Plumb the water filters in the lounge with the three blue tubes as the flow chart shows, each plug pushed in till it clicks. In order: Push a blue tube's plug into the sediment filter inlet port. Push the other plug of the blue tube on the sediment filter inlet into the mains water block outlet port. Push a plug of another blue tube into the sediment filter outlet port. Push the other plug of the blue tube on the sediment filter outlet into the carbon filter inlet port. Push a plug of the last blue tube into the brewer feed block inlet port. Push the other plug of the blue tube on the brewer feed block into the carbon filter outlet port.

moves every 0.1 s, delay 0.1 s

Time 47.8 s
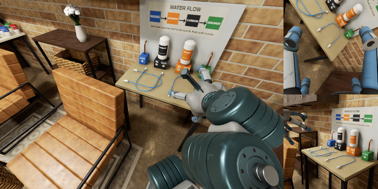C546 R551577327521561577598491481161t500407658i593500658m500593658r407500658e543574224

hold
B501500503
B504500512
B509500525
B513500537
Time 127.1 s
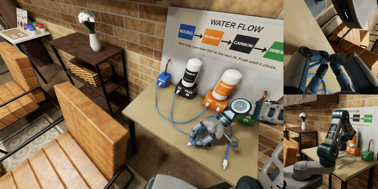C546 R566650315435573477428452550011t500480656i508500657m500510657r478500656e603558283

R500498501500520500500t500507497i486500492m500485492r513501494
R501498501501520500500r513501494
R501498502501520500500r513501494
R502497503500520500500r513501494
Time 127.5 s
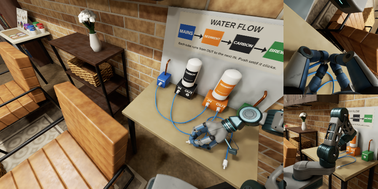C546 R566649316432573497445452568011t500480656i509500657m500510657r478500656e602554273

R503497505500520500500t500509496i482500489m500482489r517501492
R504497506500520500500t500507497i485500491m500485491r513501493e497495477
R505497507500520500500r513501493e498497476
R506497508500520500500t500508496i484500490m500484490r515501492e497498476
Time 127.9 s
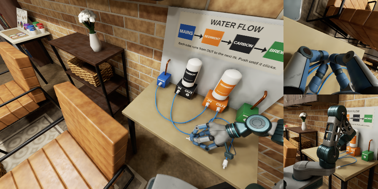C546 R567648318434573516467452581011t500480656i509500657m500510657r478500656e600552263

R506497509500521500500t500510495i481500488m500480488r518501491e496498476
R506497509500521500500t500508496i484500490m500484490r515501493e495498476
R508496509501520500500t500510496i481500488m500481488r518501491e494498477
R509497511501520500500t500512495i478500486m500478486r521501489e494499479
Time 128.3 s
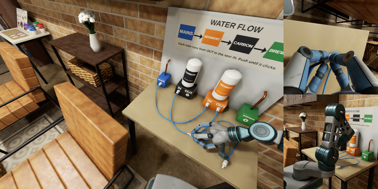C546 R570647323441573535492452587010t500480656i508500657m500510657r478500656e599551254

R511497512500520500500t500511495i480500487m500479487r519501490e494499480
R511496511500520500500t500512494i478500486m500478486r521501489e493499481
R513496511500520500500t500514493i475500483m500475483r524501487e492498482
R514497511500520500500t500516491i472500480m500472480r527501484e493499484
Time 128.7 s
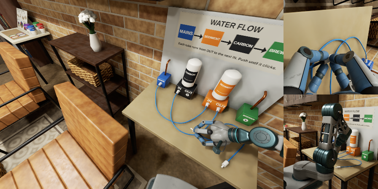C546 R574646328453573550517452586010t500481656i508500657m500510657r478500656e596551246

R515497511500520500500t500514493i474500482m500474482r525501486e493500485
R517497511500521499500t500515492i473500481m500472481r527501485
R519497511500521499500t500517491i470500478m500470478r529501482
R521498510500520500500t500515492i473500480m500472480r527501484
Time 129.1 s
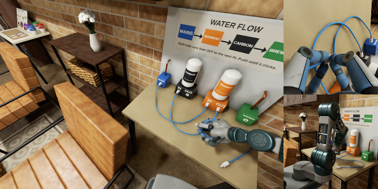C546 R581644333470573561541452578009t500481656i508500657m500509657r479500656e593551240

R524498508500520500500t500514493i474500482m500474482r525501486
R527498507500520500500t500512494i477500485m500477485r522501488
R529498506500520499500t500513493i476500483m500475483r524501486
R532499505500521499500t500515492i473500480m500472480r527501484
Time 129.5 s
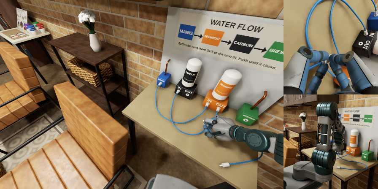C546 R592643337488573567562452563010t500481656i508500657m500509657r479500656e592550238

R536500504500521499500t500517491i470500478m500470478r529501482
R540500502500520500500r529501482
R544500501500520500500t500515493i473500481m500473481r526501485
R547501499500521499500t500513494i476500484m500475484r523502487
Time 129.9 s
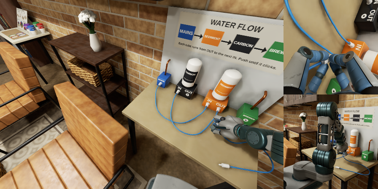C546 R607643338508573568577452543009t500481656i508500657m500509657r479500656e592550239

R549502498500521499500t500514493i474500482m500474482r525502485
R553501496500520499500t500516491i472500479m500471479r528502483e505505508
R553502496500519500500t500517491i470500478m500470478r530502482e508506510
R551504496500518500500r529502482e510507514
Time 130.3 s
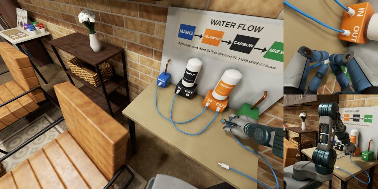C546 R628643337527573563586452519009t500481656i508500657m500509657r479500656e593551243

R542507501500514499500r529502482
R531512505500509499500r529502482
R519512507r529502482
R510510507500502500500r529502482
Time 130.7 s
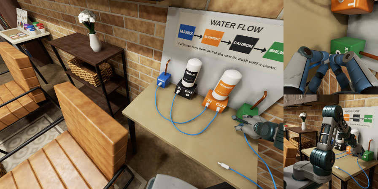C546 R646647337540573556588452501009t500481656i508500657m500509657r479500656e598554250

R504506505t500514493i473500481m500473481r526502485
Rt500510495i479500486m500478486r521502489
Rr521502489
Rr521502488
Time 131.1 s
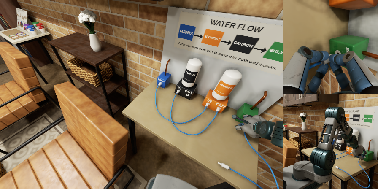C546 R649650339540573555588452500010t500481656i508500657m500510657r479500656e600555254

Rr521502488
Rt500513494i475500483m500475483r525502486
R500500501t500515493i473500481m500472481r527502484
R501501502t500515492i472500480m500472480r527502483
R502501503499500501500r528502483
R503500504r528502483
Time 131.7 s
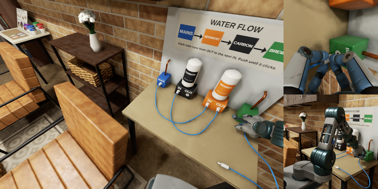C546 R649650339541573555588452500010t500481656i508500657m500509657r479500656e600556254

R503499505r527502483
R503500505r528502483
R503500504r528502483
R503500504r528502483
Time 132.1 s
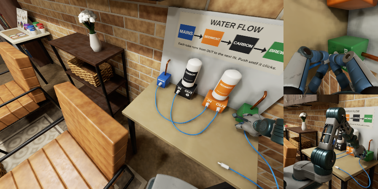C546 R650650341540574554588453500009t500481656i508500657m500509657r479500656e601556256

R503499504r528502483
R503500504r528502483
R503501504503500497500t500516491i471500478m500470478r529502481
R502502504506500495500t500519489i467500474m500467474r533502478
